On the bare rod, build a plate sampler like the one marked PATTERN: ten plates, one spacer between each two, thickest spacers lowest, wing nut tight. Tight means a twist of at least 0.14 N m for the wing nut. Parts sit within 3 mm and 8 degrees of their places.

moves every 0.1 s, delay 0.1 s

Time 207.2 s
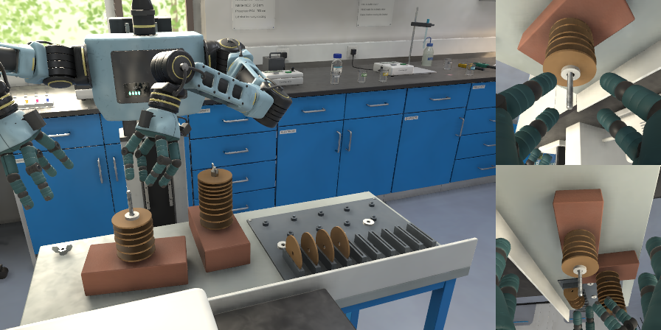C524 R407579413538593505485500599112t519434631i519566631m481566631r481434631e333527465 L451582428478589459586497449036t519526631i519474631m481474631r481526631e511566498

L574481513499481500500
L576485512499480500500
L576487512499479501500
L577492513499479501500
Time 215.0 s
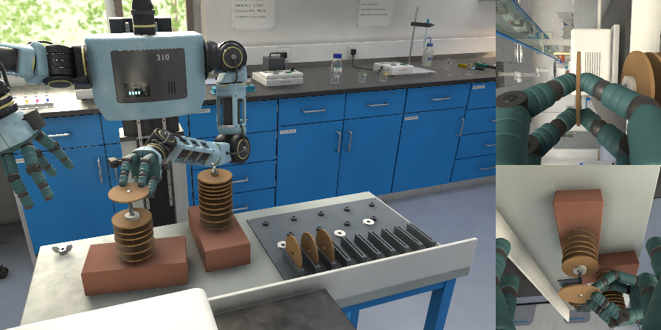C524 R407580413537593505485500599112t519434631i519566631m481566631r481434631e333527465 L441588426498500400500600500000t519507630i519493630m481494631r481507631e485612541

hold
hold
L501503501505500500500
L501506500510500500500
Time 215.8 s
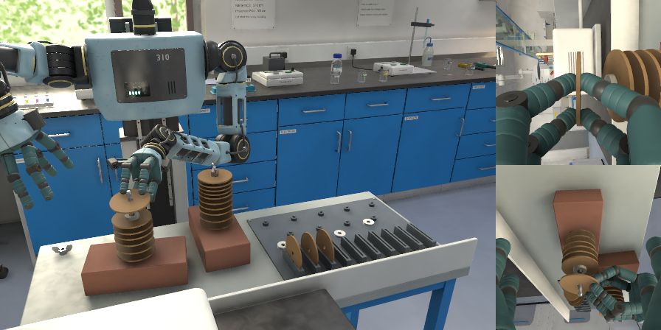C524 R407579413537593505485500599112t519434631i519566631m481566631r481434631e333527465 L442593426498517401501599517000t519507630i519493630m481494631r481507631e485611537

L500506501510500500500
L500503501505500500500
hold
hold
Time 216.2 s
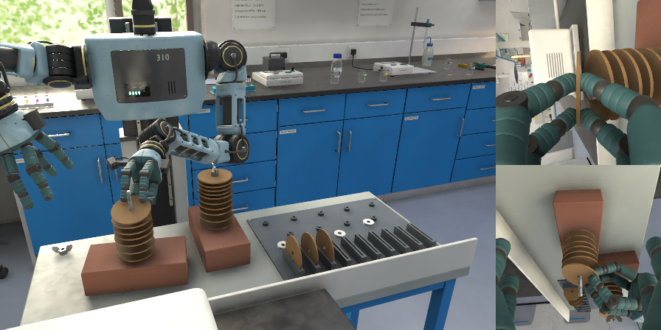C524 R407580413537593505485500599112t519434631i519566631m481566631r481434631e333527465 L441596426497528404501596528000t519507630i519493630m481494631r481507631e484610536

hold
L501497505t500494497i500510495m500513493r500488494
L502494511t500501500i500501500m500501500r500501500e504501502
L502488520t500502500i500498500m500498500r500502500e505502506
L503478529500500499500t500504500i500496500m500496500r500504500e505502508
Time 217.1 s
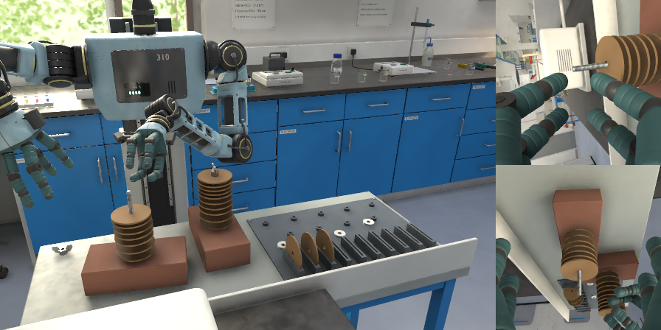C524 R407579413538593505485500599112t519434631i519566631m481566631r481434631e333527465 L445580438496532405509595531027t519522631i519479631m481478631r481522631e488610535

L546472509514512473500
L551477508515513471500i500498500
L557482509515513471500m500499500r500501500
L562486509515513471500
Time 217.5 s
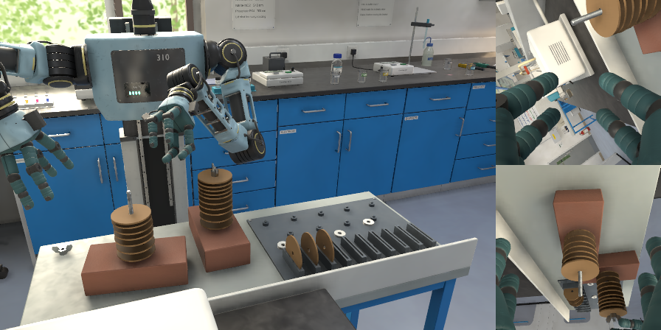C524 R407580413537593505485500599112t519434631i519566631m481566631r481434631e333527465 L462572441495549413544579542034t519525631i519475631m481475631r481525631e500603524

L569493510514513472500
L574500511514513472500
L578509512513511475500
L578517512512510478500
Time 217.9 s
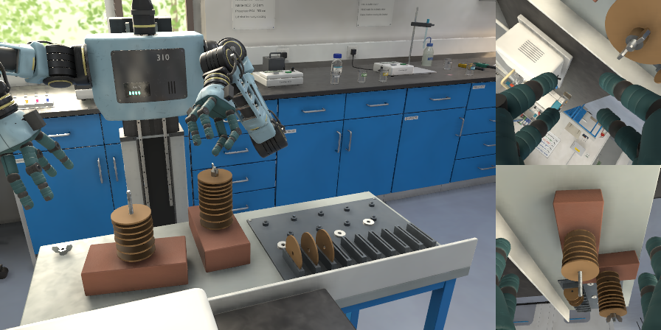C524 R407580413538593505485500599112t519434631i519566631m481566631r481434631e333527465 L487572445501564423573552544034t519525631i519475631m481475631r481525631e517596526

L577524511510508480500
L574529511509508482500
L571535511508507484500e528493547
L569538511508506485500e522493546
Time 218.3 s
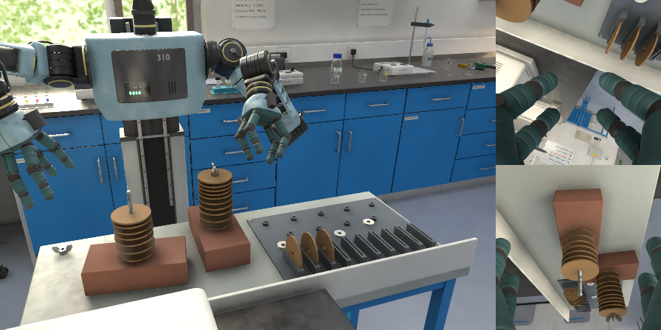C524 R407579413538593505485500599112t519434631i519566631m481566631r481434631e333527465 L510581448507571430586532541034t519525631i519475631m481475631r481526631e528593537

L567542511507505486500e516493544
L565545510506505487500e513492540
L563548510506505488500e509493536
L560550510505505488500e506494529
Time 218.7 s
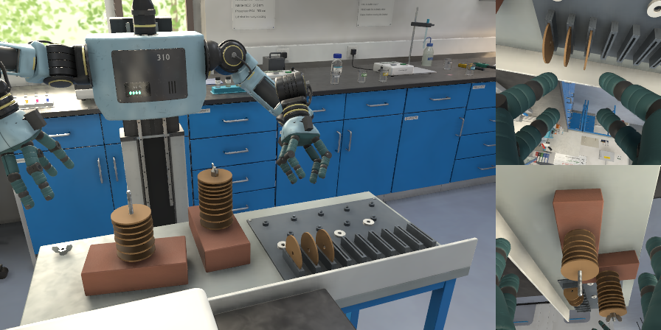C524 R408579413537593505485500599112t519434631i519566631m481566631r481434631e333527465 L534596452514575435592514536034t519525631i519475631m481475631r481526631e534591553

L554552507505504490500
L545554503504503492500
L530549498502501495500
L516541495
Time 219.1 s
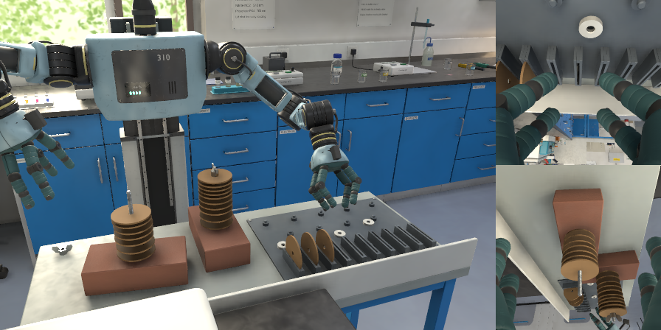C524 R408579413537593505485500599112t519434631i519566631m481566631r481434631e333527465 L552615454519577439595502531034t519525631i519475631m481475631r481526631e535589562

L504526495
hold
hold
hold
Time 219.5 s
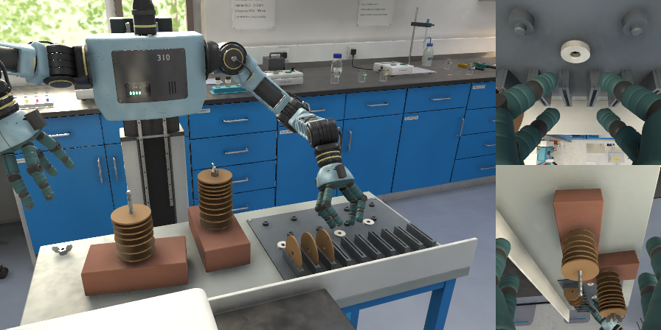C524 R408579413537593505485500599112t519434631i519566631m481566631r481434631e333527465 L555623452520577439595500531034t519525631i519475631m481475631r481526631e534591562

hold
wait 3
L498499500
hold
hold
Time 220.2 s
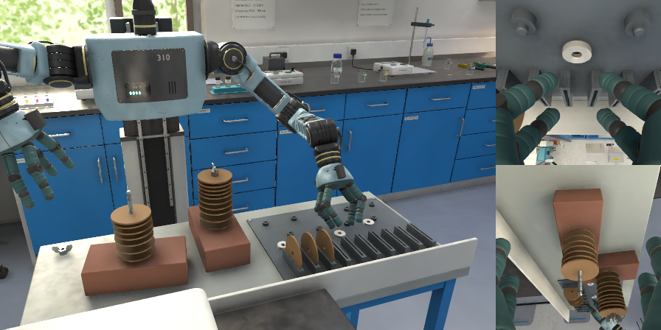C524 R408579413537593505485500599112t519434631i519566631m481566631r481434631e333527465 L554623452520577439595500532034t519525631i519475631m481475631r481526631e534591561

hold
hold
L500505502
L499511503
L499516504
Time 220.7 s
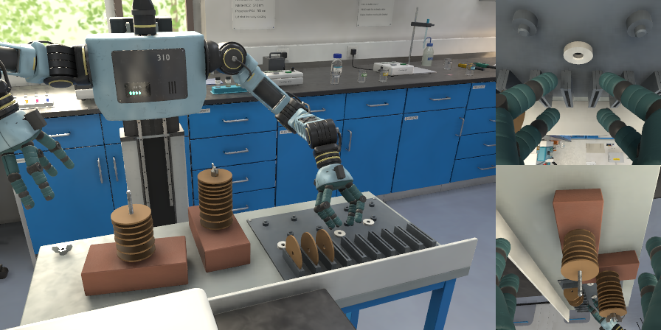C524 R408579413537593505485500599112t519434631i519566631m481566631r481434631e333527465 L554625452520577439595500532034t519525631i519475631m481475631r481526631e533591562

L498515503
L499510502
hold
hold
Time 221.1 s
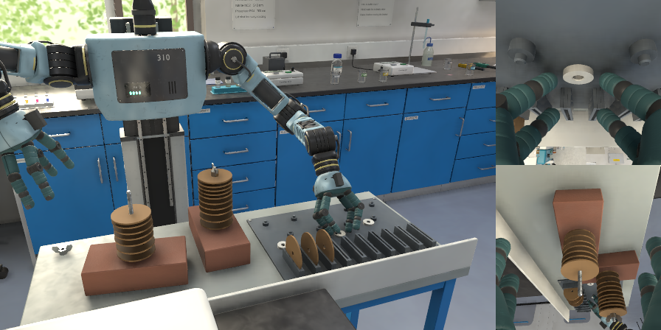C524 R408579413537593505485500599112t519434631i519566631m481566631r481434631e333527465 L554629453520576439595500532034t519525631i519475631m481475631r481526631e532592562

Lt500501500
hold
Lt500494500i500505500m500506500r500495500
Lt500489500i500512500m500512500r500488500
L500500501500500500500t500488500m500512500
Lt500494500i500506500m500505500r500494500
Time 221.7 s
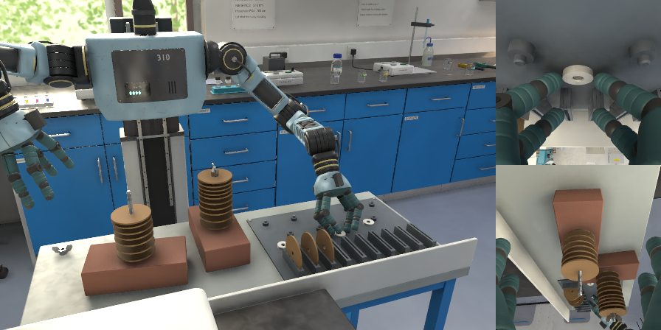C524 R408579413537593505485500599112t519434631i519566631m481566631r481434631e333527465 L554629453520577439595500532020t519518631i519481631m481483631r481517631e532592562

Lt500496498i500507497m500506497r500495497
hold
Lt500492497i500512496m500508497r500493497
L500498501t500493498i500510497r500495499
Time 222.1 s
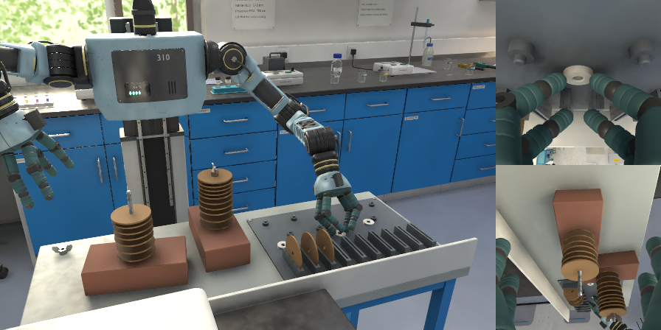C524 R408579413537593505485500599112t519434631i519566631m481566631r481434631e333527465 L554629453520577439595500532017t518516630i519483630m481489629r481512628e532592562

L500495501
L499484503
L497469504t500495499i500508498m500502500r500497500
L488452505500502500500t500494498i500509497m500503499r500496499e509490499
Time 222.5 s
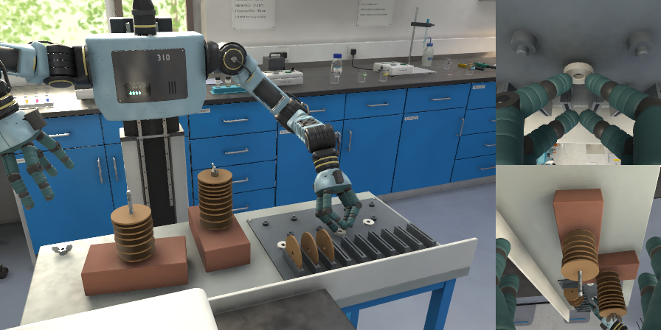C524 R408580413537593505485500599112t519434631i519566631m481566631r481434631e333527465 L554626453520577439595500532010t518513630i519487630m481493628r481508628e533592563

L477441503500505500500t500493498i500510496m500505498r500495498e510489493
L462441496501509500500t500493497i500512495m500506497r500494497e508490483
L451446489502512500500t500492497i500513495m500506497r500493497e506492471
L443451483502514500500t500491497i500514494m500507497r500492497e502495461
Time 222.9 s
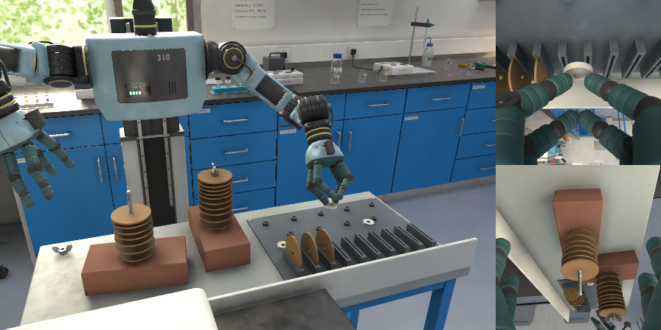C524 R408579413537593505485500599112t519434631i519566631m481566631r481434631e333527465 L545607453516577438597500525009t518513630i519487630m481494628r481507628e536588561

L439453481501515500500t500490496i500515493m500508496r500491496e498496453
L437454480501515500500i500517492m500509495r500491495
L436456480501516500500t500489495i500518492m500511495r500490495
L435458479501516500500t500488495i500519491m500512494r500489494
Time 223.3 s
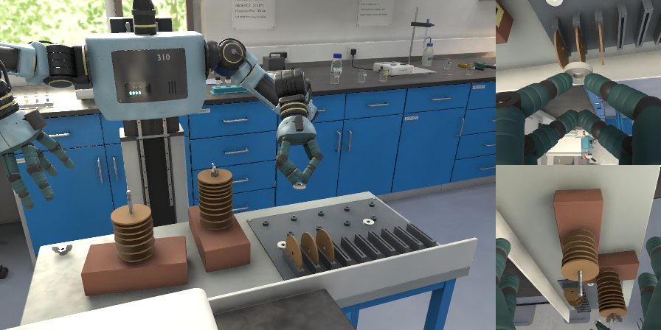C524 R408579413537593505485500599112t519434631i519566631m481566631r481434631e333527465 L521589445505578438600499506009t518512630i519487630m481494627r481506628e536586542

L433461479501517500500t500487494i500520490m500513493r500488493
L431464478502517500500i500521489m500514492r500486492
L430469478502517500500t500486493i500522488m500515492r500485492
L429474478502517500500t500485492i500524487m500516491r500484491e467485448
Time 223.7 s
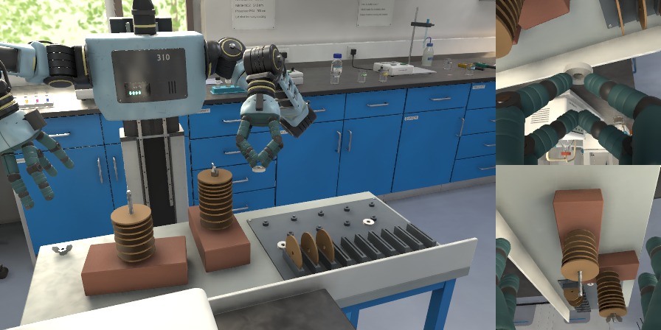C524 R408579413537593505485500599112t519434631i519566631m481566631r481434631e333527465 L500578437495580440599498489009t518512630i519487630m481495627r481506628e532582527

L428479477501518500500t500484492m500517490r500483490e464485453
L427484477501518501500t500483492i500526486e460485457
L426488477501518501500i500527485m500519489r500481489
L426492477501518501500t500482491i500528484m500519488r500480488
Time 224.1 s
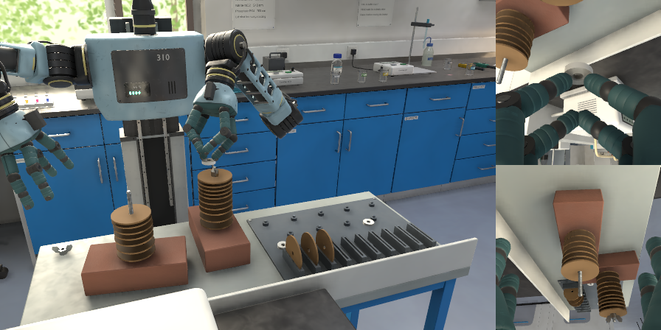C524 R407579413537593505485500599112t519434631i519566631m481566631r481434631e333527465 L472570427481581445594499466009t518512630i519487630m481495627r481506628e516575505

L427496477501518500500i500529483m500520487r500479487
L432505478500516500500t500481490i500530482m500521486r500478486
L440514481500513501500t500480489i500531480m500522485r500478485
L457522487499508501500t500479489i500532480m500523484r500477484
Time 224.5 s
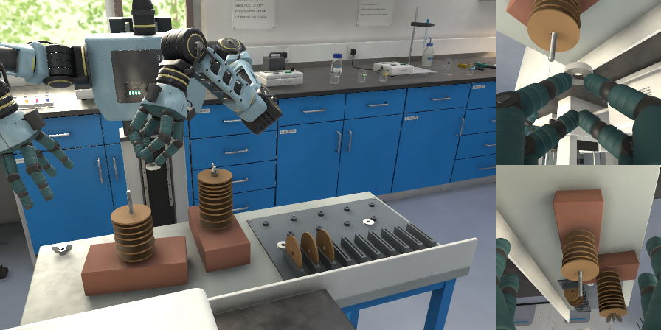C524 R407580413537593505485500599112t519434631i519566631m481566631r481434631e333527465 L449571420472583451586499449009t518512630i519487630m481495627r481506627e505570497

L473524493499504501500
L488518498
hold
L500503501t500484492i500526486m500517490r500483490
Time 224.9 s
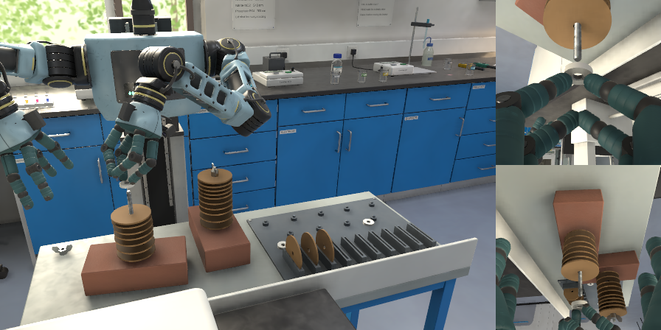C524 R407579413537593505485500599112t519434631i519566631m481566631r481434631e333527465 L440578417469582452583500445009t518512630i519487630m481495627r481505627e498571495

Lt500490496i500517492m500509496r500491496
Lt500491497i500515493m500506497r500494497
hold
hold
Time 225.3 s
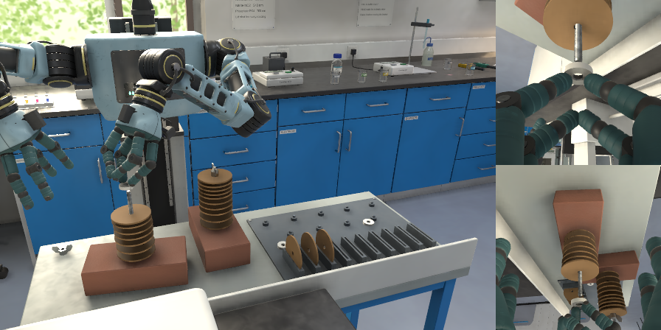C524 R407580413537593505485500599112t519434631i519566631m481566631r481434631e333527465 L440578416469582452583500445009t518512630i519487630m481495628r481506628e498571496

L502499502
Lt500492497i500514494m500506497
hold
Li500513494r500494497
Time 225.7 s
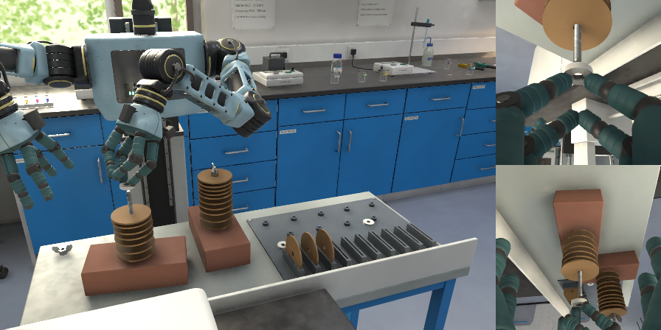C524 R407580413537593505485500599112t519434631i519566631m481566631r481434631e333527465 L440578417469582452584500445009t518512630i519487630m481494628r481506628e498571496

Lm500505498
Lt500493497
Li500512495r500495498
L501500502501500500500
L501500502502500499500
L500501501503500499500
L500501501503500498500
L500500501503500498500
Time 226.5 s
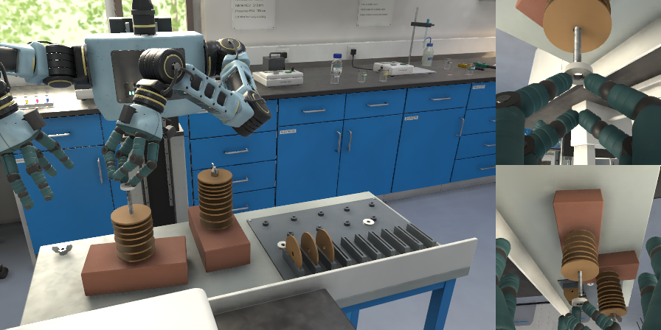C524 R407579413537593505485500599112t519434631i519566631m481566631r481434631e333527465 L440579417469584454583501445009t518512630i519487630m481494628r481507628e497570495

L501500501503500498500
L501501502503500499500
L501504502502500499500
L500505502
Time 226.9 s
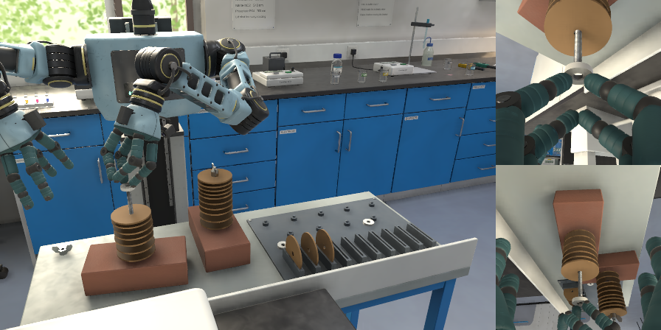C524 R407580413537593505485500599112t519434631i519566631m481566631r481434631e333527465 L440579417471586458584501445009t518512630i519487630m481494628r481507628e496569494

L500506501
L500506501
L501506501
L501510502
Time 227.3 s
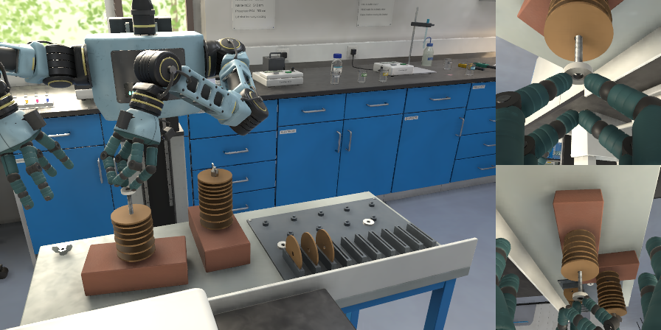C524 R407579413537593505485500599112t519434631i519566631m481566631r481434631e333527465 L440581417471586458583501445009t518512630i519487630m481494628r481507628e496569494

L501517502
L501522502
L501525501
L501520501
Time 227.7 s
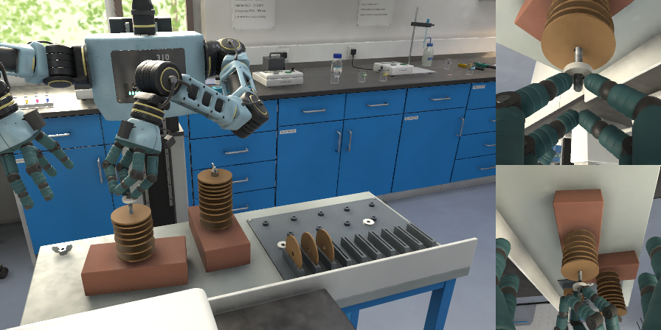C524 R407579413537593505485500599112t519434631i519566631m481566631r481434631e333527465 L440587417472586458583501445009t518512630i519487630m481494628r481507628e496572496

hold
L501504502
hold
hold
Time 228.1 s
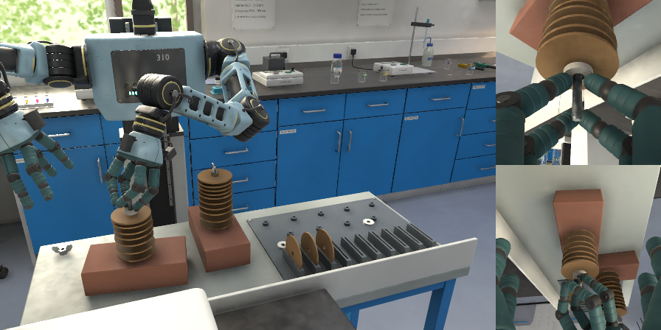C524 R407580413537593505485500599112t519434631i519566631m481566631r481434631e333527465 L440592417471586458583501445009t518512630i519487630m481494628r481507628e497575497

hold
Lt500495497i500510495m500503498r500497498
Lt500502500i500501499m500494501r500506501
Lt500511501i500491501m500484503r500516503
Lt500513501i500486501m500481503r500518503
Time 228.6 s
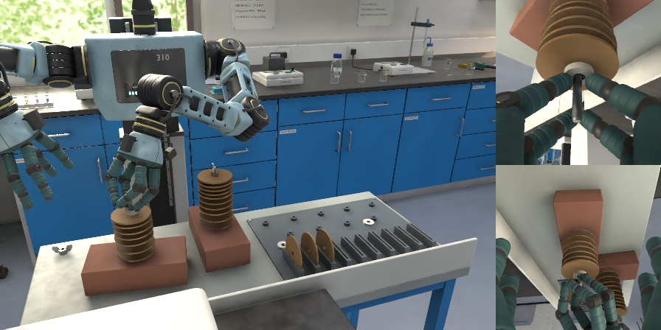C524 R407580413537593505485500599112t519434631i519566631m481566631r481434631e333527465 L440592417472586458583501445010t518514630i519488630m481492628r481509628e497575497

hold
hold
L500499501i500497500
hold
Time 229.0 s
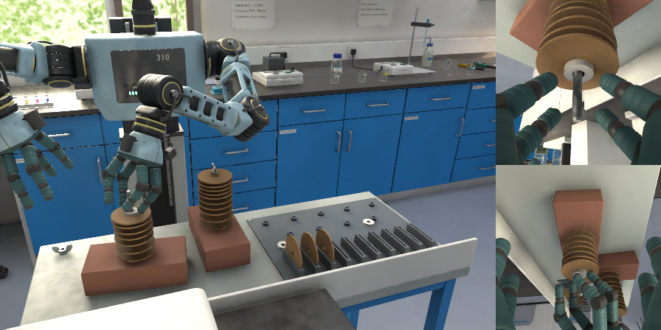C524 R407580413537593505485500599112t519434631i519566631m481566631r481434631e333527465 L440592417472586458583501445036t518526631i519474631m481475631r481525631e497575497

L502498503
L504496506
L508491512m500499500
L512484518
L521475524500499500500
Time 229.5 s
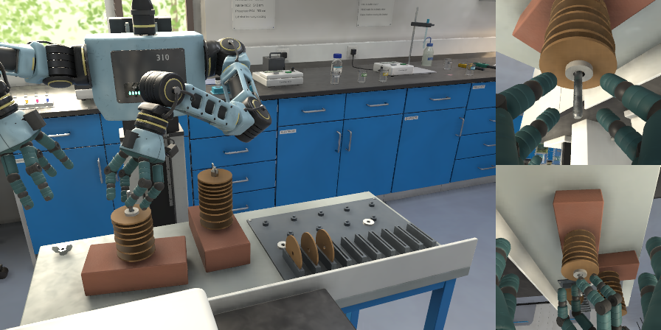C524 R407580413538593505485500599112t519434631i519566631m481566631r481434631e333527465 L441590419472586458584501445036t518526631i519474631m481474631r481525631e498575498

L531465529500497500500
L545463528500492500500
L560469522500486500500e531500513
L570480516500481500500
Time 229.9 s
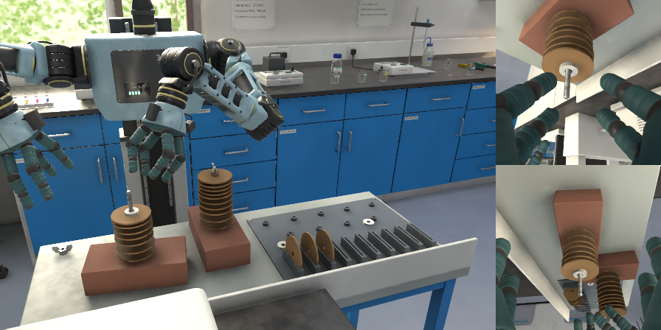C524 R407579413538593505485500599112t519434631i519566631m481566631r481434631e333527465 L456578429475586455588500452036t518526631i519474631m481474631r481525631e509575502

L576488512500478500500
L577495511500477500500
L578502511501477499500
L577511511500477499500
